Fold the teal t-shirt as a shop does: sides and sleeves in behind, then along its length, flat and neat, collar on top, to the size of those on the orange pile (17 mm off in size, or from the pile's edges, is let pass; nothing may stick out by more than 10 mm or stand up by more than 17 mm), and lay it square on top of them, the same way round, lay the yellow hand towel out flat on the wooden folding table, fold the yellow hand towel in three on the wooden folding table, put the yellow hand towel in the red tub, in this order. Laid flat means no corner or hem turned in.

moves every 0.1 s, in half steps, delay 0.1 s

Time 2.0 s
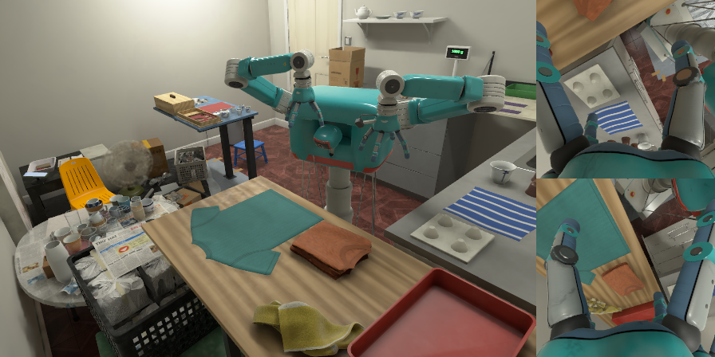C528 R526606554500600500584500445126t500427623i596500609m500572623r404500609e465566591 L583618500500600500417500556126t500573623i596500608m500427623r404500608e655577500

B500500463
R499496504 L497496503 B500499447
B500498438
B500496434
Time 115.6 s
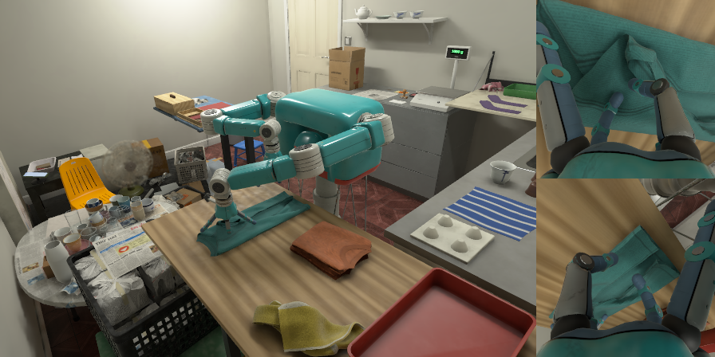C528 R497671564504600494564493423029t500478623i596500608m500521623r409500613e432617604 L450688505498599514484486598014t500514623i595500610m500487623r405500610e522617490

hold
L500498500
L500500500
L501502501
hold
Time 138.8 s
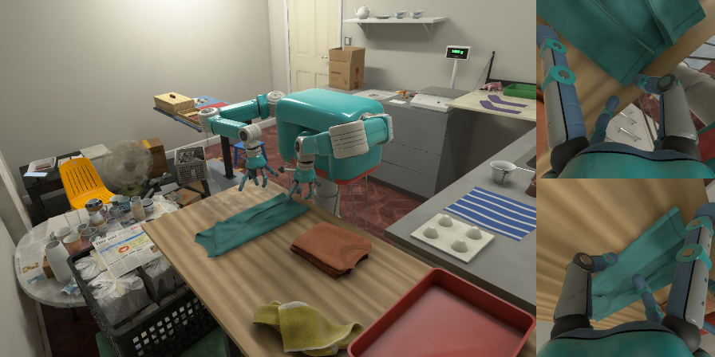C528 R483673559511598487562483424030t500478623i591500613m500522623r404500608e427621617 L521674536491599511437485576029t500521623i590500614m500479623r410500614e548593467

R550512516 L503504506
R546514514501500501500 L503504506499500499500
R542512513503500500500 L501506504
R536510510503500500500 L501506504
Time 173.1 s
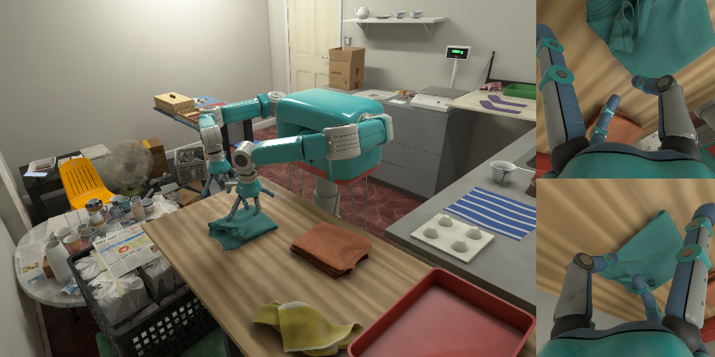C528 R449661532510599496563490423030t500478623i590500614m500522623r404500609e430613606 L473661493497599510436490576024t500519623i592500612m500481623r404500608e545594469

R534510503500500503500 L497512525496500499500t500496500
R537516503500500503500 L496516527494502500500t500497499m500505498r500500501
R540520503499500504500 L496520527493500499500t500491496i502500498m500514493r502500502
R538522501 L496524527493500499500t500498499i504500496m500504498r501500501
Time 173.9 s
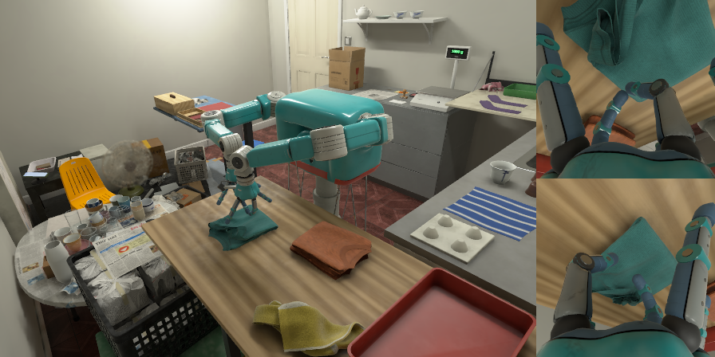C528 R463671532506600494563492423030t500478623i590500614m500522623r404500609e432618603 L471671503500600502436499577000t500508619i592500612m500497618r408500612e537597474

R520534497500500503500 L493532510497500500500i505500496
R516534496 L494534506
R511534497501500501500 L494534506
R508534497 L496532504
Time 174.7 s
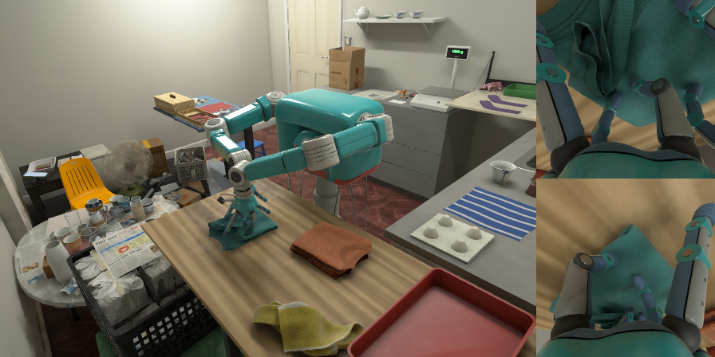C528 R468686530503600496563495423030t500478623i590500614m500522623r404500609e436626599 L468686505500600500436500577014t500514623i596500608m500487623r404500608e531606478

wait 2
L503498500
hold
R501500501
R501502501 L500498500
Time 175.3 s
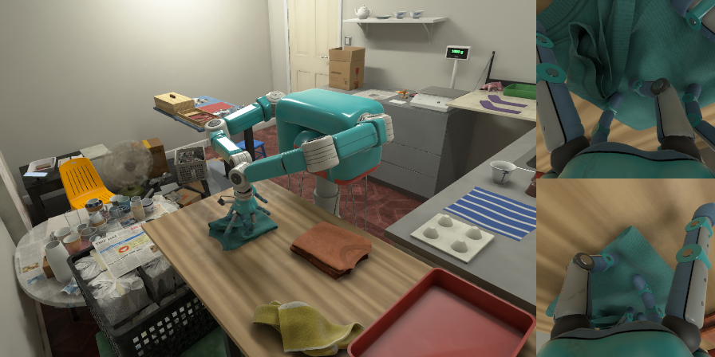C528 R468687530503600496563495423030t500478623i590500614m500522623r404500609e436627598 L468687505500600500436500577014t500514623i596500608m500487623r404500608e531607478

R501504501m500499500
R501506501 L501498501
hold
L501498501
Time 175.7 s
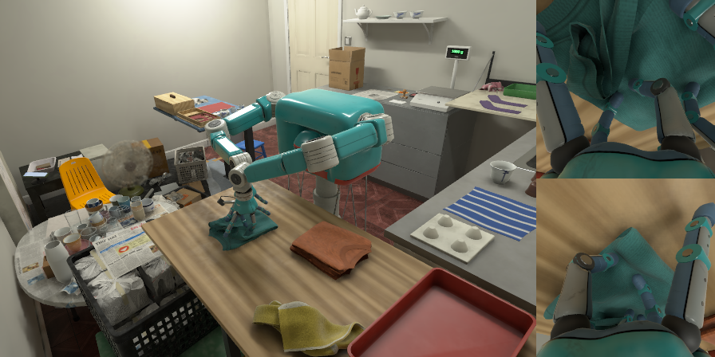C528 R468688530503600496563495423029t500479623i590500614m500522623r404500609e436628598 L468687505500600500436500577014t500514623i596500608m500487623r404500608e531607478

hold
Rt500499500
hold
R500502503
R500504503
hold
Rt500499501
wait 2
Rm500500499 L497498497
L494498494
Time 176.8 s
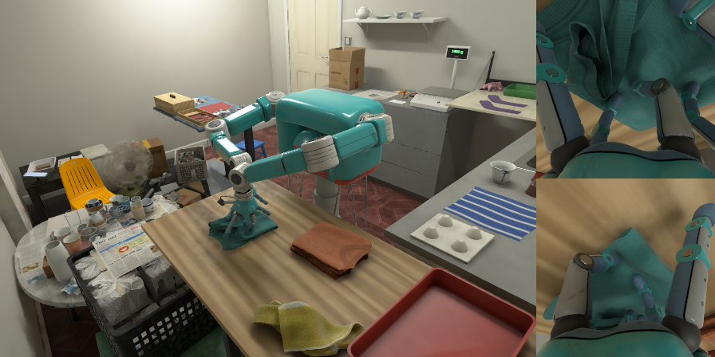C528 R468689530503600496563494423029t500479623i590500614m500521623r404500609e436628599 L468687505500600500436500577014t500514623i596500608m500487623r404500608e531607478

Rm500501500 L493498490
L491498489
L490496487
L489496486
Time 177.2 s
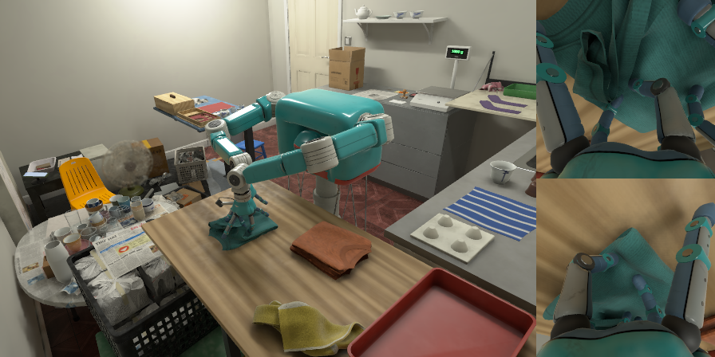C528 R468689530503600496563495423030t500479623i590500614m500522622r404500609e436628599 L467687503500600500436500577014t500514623i596500608m500487623r404500608e530608479

L489498483
Rm500500501 L487498482
Rt500498501 L486498480
L487498479
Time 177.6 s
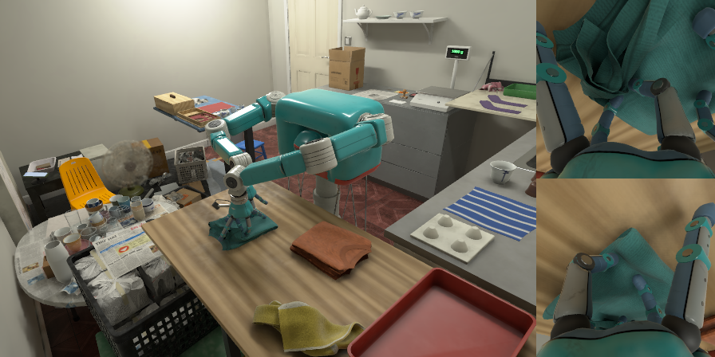C528 R468689530503600496563495423030t500479623i590500614m500522623r404500609e436628599 L463687499500600500436500577014t500514623i596500608m500487623r404500608e529609480

L486498477
L484498473
L482498470499500501500
L483498466497500503500
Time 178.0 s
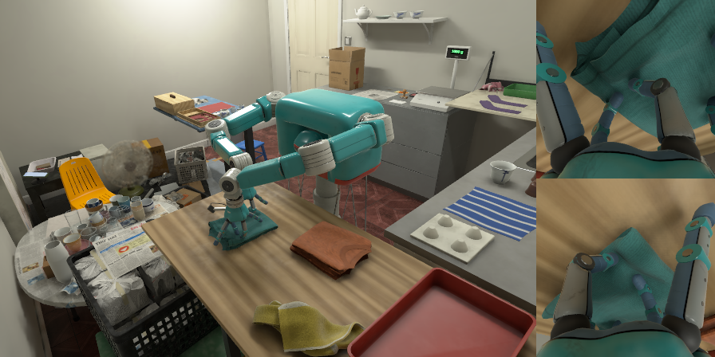C528 R468689530503600496563494423030t500478623i590500614m500522623r404500609e436628598 L460687493500600500436500577014t500514623i596500608m500487623r404500608e528611481

Rm500500501 L484500468
L484500468497500503500
L486500469
L489496472
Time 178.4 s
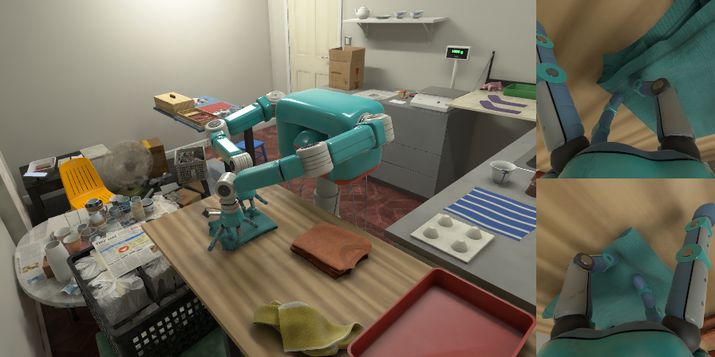C528 R468689530503600496563494423029t500478623i590500614m500522623r404500609e436628598 L456688486498600498436500577014t500514623i596500608m500487623r404500608e527614483

L489486477497500503500
L490476484
L496466490
L501462496499500501500
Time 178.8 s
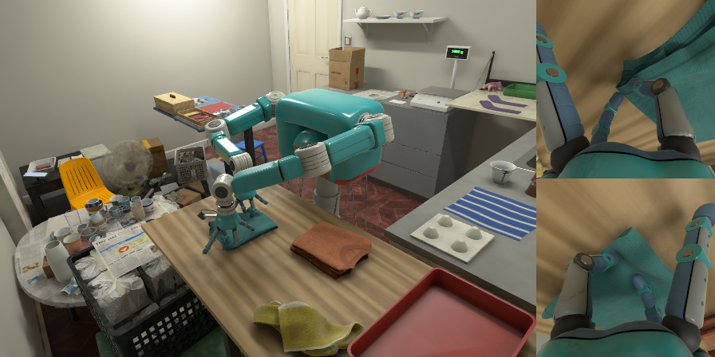C528 R468689530503600496563494423029t500478623i590500614m500521623r404500609e436628599 L454685481497600497436501577014t500514623i596500608m500487623r404500608e526612483

L506456500
Rm500501500 L513454504
L517456508
Rt500498500 L518456510
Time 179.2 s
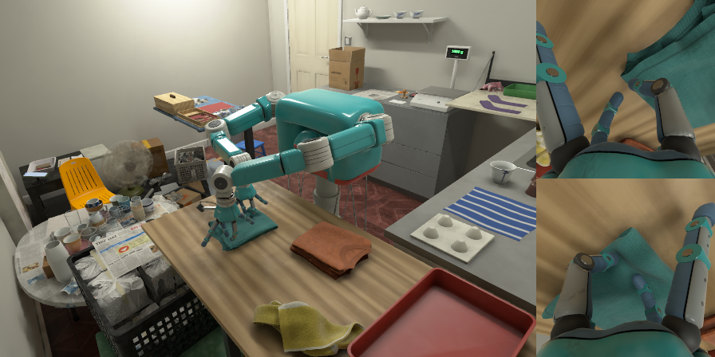C528 R468689530503600496563494423029t500478623i590500614m500521623r404500609e436628599 L455677481496600496436501577014t500514623i596500608m500487623r404500608e528608481

L520460511
L520464511
L513478507
hold
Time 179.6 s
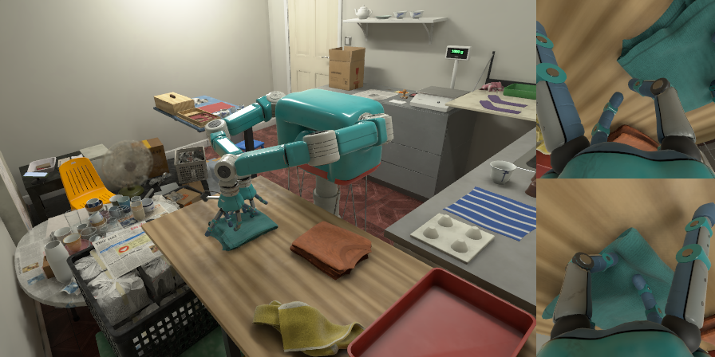C528 R468689530503600496563494423030t500478623i590500614m500522623r404500609e436628599 L459668483496600496437501577014t500514623i596500608m500487623r404500608e533601477

L500496503
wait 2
Rt500499501
L501498501t500504500m500496500
R500494503 L507494504500494500500t500508500m500492500
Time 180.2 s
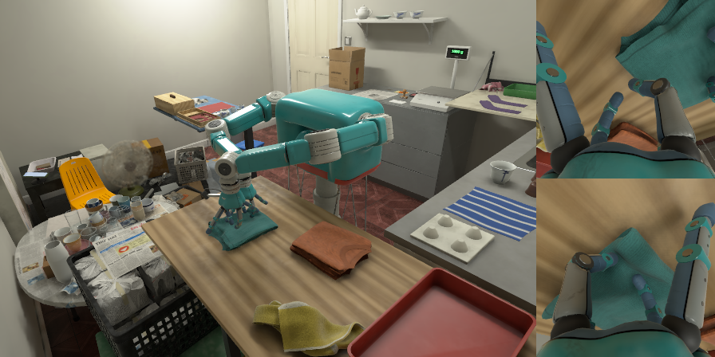C528 R468689530503600496563494423030t500478623i590500614m500522623r404500609e436628599 L459668483496600496436501577014t500514623i596500608m500487623r404500608e533601477

R500486503 L516490507500488500500e510486493
R500480503 L518488510503484500500e513478493
R501476504 L521486513503480500500e514480491
R500472506t500501500 L523486514501478499500e514484491
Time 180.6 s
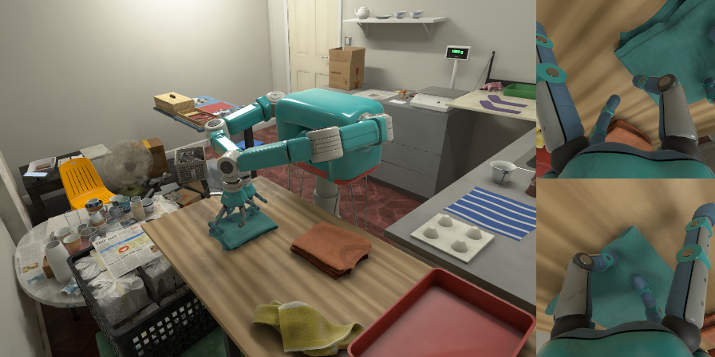C528 R468687530503600496563495423031t500477624i590500614m500522623r404500609e436627599 L462667485497600497431500572028t500521623i596500608m500480623r404500608e534598476

R499470507m500499500 L524486515501476499500e514484491
R499470510501502501500 L524486515501474499500e514486491
R497472514501504501500 L524486518501472499500
R493470524501506501500 L524486521501472499500
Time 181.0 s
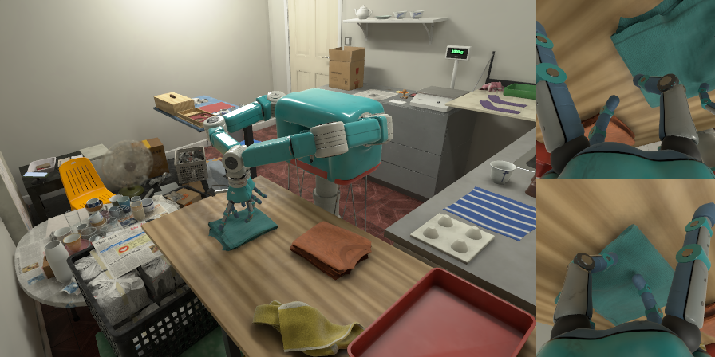C528 R467680532503600496563495422030t500478624i590500614m500522623r404500609e434623600 L467664488498600498417500557030t500522623i596500608m500479623r404500608e538594474

R489470534501508501500e482476527 L526488523503470500500
R486470542501508501500 L526490525503468500500
R483470551503508500500 L524492527501468499500
R480470559503508500500 L521494530501466499500
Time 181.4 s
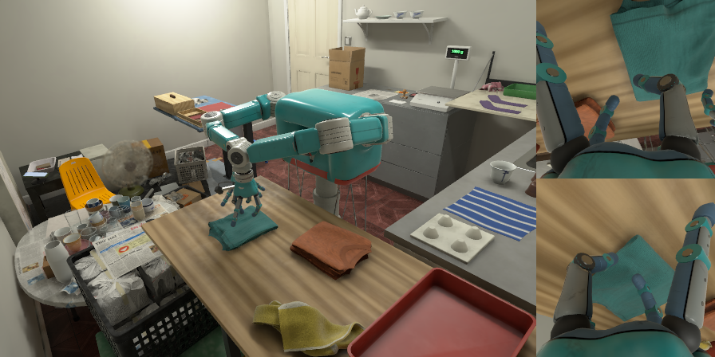C528 R464674540502600497558497419029t500478624i590500614m500521623r404500609e430618608 L472662493499600499407499536030t500522623i596500608m500479623r404500608e541590473

R478472565501508501500 L520498531501466501500
R479472567501508501500 L518500532501466501500
R480472568503508500500 L516500535501464501500
R479476567504508501500 L514502540499464501500
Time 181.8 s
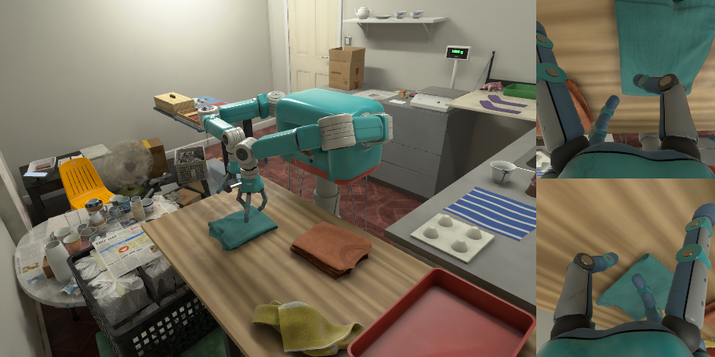C528 R460669552501600498554498416029t500478624i590500614m500521623r404500609e426616617 L476662498499600500401499515030t500522623i596500608m500479623r404500608e542588473

R482478561503508503500 L511502542499464501500
R486478554501506501500 L510504541500466503500
R489478548501506501500 L509504540500466503500
R490480544 L509506540500466503500
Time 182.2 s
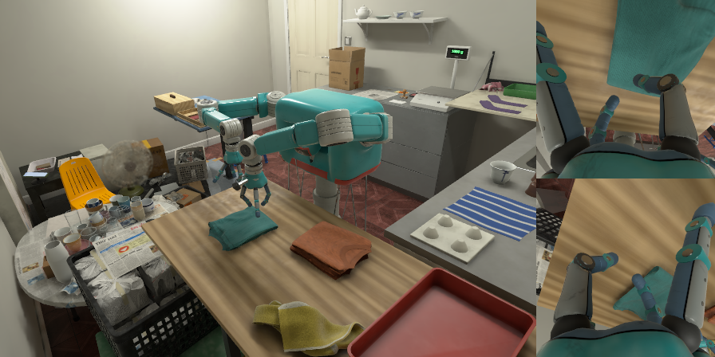C528 R456665565500600500549500413029t500478624i590500614m500521623r404500609e423612630 L478663507498600499401498488030t500522623i596500608m500479623r404500608e540586475

R490482541500504500500 L507508538499466501500
R492484540501504499500 L506508537499466501500
R493484538501504499500 L504508535500468503500e484486521
R493484535500504500500 L504510530500470503500e486488520
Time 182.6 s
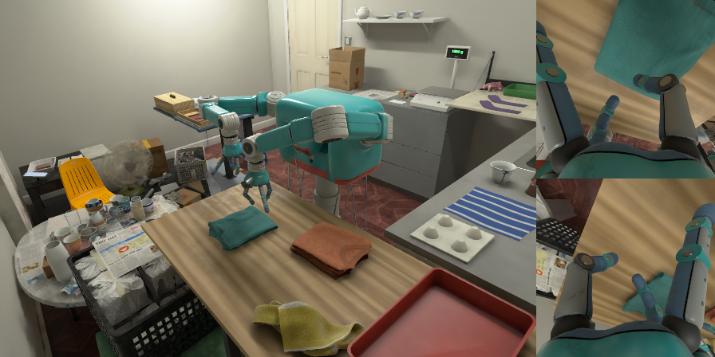C528 R453662574500600500546500411029t500478624i590500614m500521623r404500609e423610640 L479665515497600498407496464030t500522623i596500608m500479623r404500608e537584478

R496486533500504500500 L504510527499472501500e486496517
R496488530500504500500 L506512525499476501500
R496490527 L504516521500482503500
R496490524500502500500 L503520517500486503500
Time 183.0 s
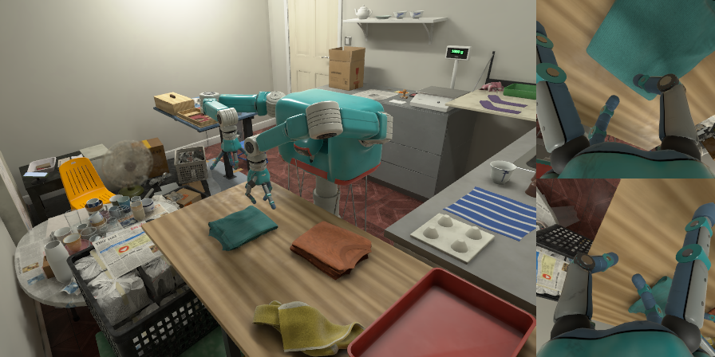C528 R452659581500600500543500410029t500478624i590500614m500521623r404500609e423607648 L480668521496600497417495445030t500522623i596500608m500479623r404500608e534583482

R499492521500504500500 L503524514499490501500
R499492518 L503526514499492501500
R499494516 L501524513499494501500
R500496508 L501512507500496500500
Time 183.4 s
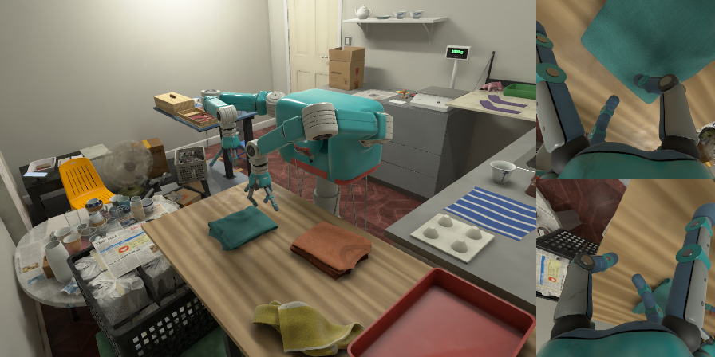C528 R451658585500600500542500409029t500478624i590500614m500521623r404500609e424606653 L480674524495600496422493438030t500522623i596500608m500479623r404500608e531585485

R501496504
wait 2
L501498501
hold
L503502500
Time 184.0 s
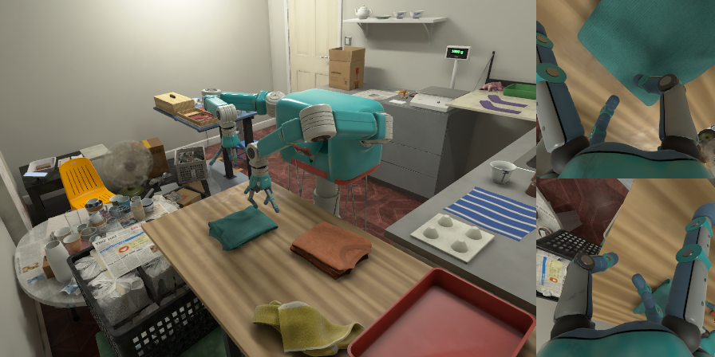C528 R451657586500600500542500409029t500478624i590500614m500521623r404500609e424605654 L480676525495600496423493437030t500522623i596500608m500479623r404500608e530586485

L501510501
L503518503500502500500
L501522501500504500500
L503528500500504500500
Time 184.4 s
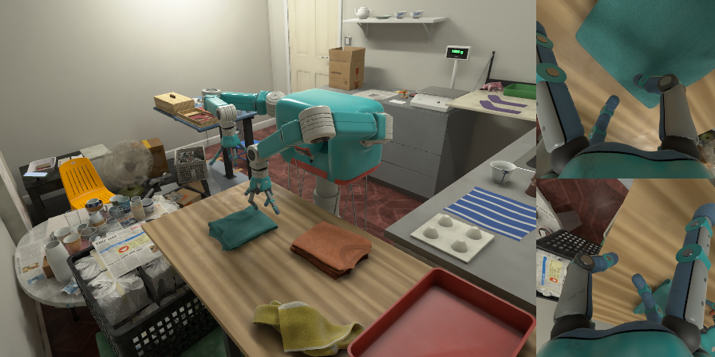C528 R451657586500600500542500409029t500478624i590500614m500521623r404500609e424605654 L480678525495600496422493437030t500522623i596500608m500479623r404500608e530587485

L504530501499504501500
L503530503
L503528503500504500500
L503526500
